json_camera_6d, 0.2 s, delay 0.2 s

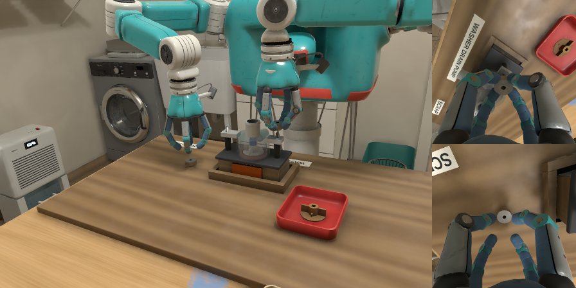R -64 2 825, 6 92 38, 1 38 -92, 34, tips 0 -24 123, 24 0 123, 0 23 123, -24 0 122. L 124 -43 703, 8 92 39, 77 20 -61, 19, tips 0 15 122, 16 0 122, 0 -17 123, -16 0 122. Base. Camera 383, -7 -92 -38
{"right": {"position": [-0.064, 0.002, 0.825], "rotation": [0.998, -0.057, -0.012, 0.011, 0.384, -0.923], "gripper": 0.034, "thumb": [0.000, -0.024, 0.123], "index": [0.024, 0.000, 0.123], "middle": [0.000, 0.023, 0.123], "ring": [-0.024, 0.000, 0.122]}, "left": {"position": [0.124, -0.043, 0.703], "rotation": [0.636, -0.345, 0.690, 0.768, 0.197, -0.610], "gripper": 0.019, "thumb": [0.000, 0.015, 0.122], "index": [0.016, 0.000, 0.122], "middle": [0.000, -0.017, 0.123], "ring": [-0.016, 0.000, 0.122]}, "base": [0.000, 0.000, 0.000]}

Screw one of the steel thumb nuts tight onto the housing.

{"right": {"position": [-0.064, 0.002, 0.825], "rotation": [0.998, -0.057, -0.012, 0.011, 0.384, -0.923], "gripper": 0.036, "thumb": [0.000, -0.025, 0.124], "index": [0.025, 0.000, 0.124], "middle": [0.000, 0.024, 0.124], "ring": [-0.025, 0.000, 0.123]}, "left": {"position": [0.125, -0.026, 0.710], "rotation": [0.637, -0.344, 0.690, 0.768, 0.197, -0.610], "gripper": 0.004, "thumb": [0.000, 0.004, 0.117], "index": [0.001, 0.000, 0.114], "middle": [0.000, -0.001, 0.114], "ring": [0.000, 0.000, 0.114]}, "base": [0.000, 0.000, 0.000]}
